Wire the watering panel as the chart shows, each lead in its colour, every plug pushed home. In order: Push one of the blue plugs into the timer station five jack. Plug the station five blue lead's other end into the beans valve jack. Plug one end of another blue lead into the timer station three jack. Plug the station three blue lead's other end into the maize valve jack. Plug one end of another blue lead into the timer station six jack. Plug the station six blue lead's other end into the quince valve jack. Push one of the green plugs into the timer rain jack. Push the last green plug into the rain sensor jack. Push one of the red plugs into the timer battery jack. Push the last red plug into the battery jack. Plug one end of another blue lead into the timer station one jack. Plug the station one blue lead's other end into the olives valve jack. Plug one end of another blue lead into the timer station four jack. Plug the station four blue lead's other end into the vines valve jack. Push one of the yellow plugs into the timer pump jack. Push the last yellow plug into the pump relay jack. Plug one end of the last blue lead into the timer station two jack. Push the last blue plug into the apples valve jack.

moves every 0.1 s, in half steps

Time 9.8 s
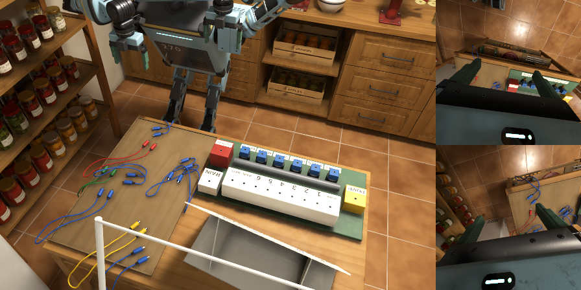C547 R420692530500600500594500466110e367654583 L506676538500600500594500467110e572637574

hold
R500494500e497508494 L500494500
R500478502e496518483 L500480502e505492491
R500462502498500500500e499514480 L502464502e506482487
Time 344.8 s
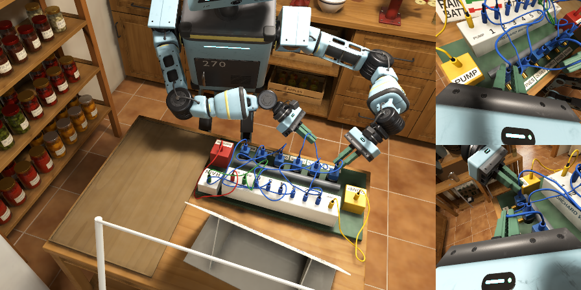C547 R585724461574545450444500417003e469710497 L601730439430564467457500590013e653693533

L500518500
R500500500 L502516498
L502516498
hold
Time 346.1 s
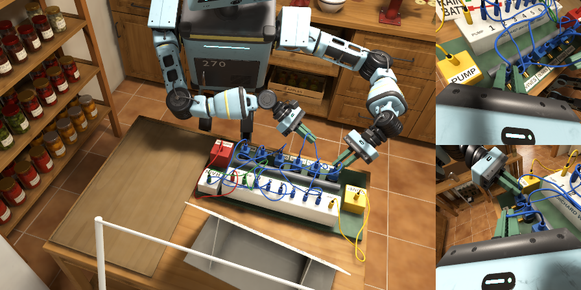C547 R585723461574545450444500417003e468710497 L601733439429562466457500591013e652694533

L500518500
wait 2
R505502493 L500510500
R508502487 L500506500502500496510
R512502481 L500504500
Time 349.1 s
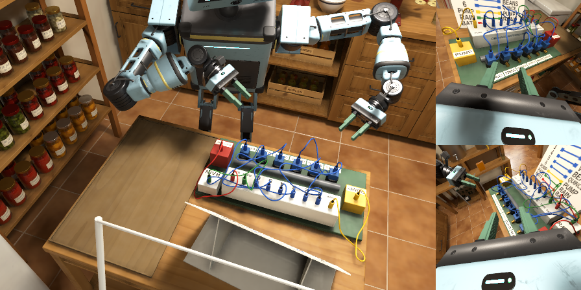C547 R523694479570546446439500421045e415699498 L612719465427546449443500582044e657663563

hold
hold
hold
hold
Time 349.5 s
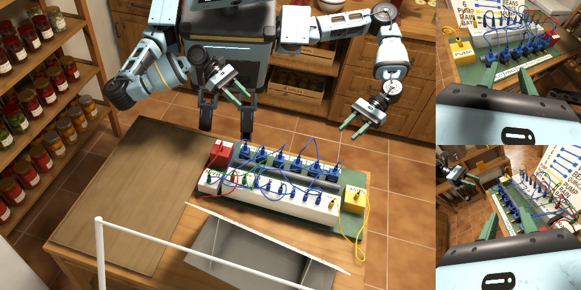C547 R523694479570547446439500421045e415699498 L612719465427546449443500582044e657663563

hold
hold
hold
hold
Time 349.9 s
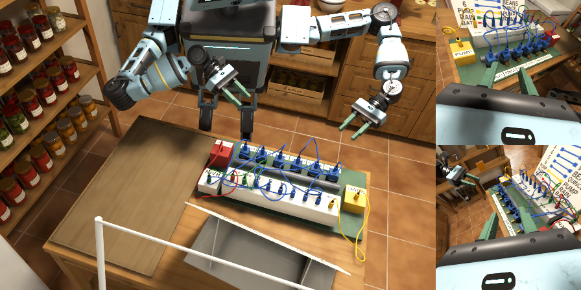C547 R523694479570547446439500421045e415699498 L612719465427546449443500582044e657663563

done
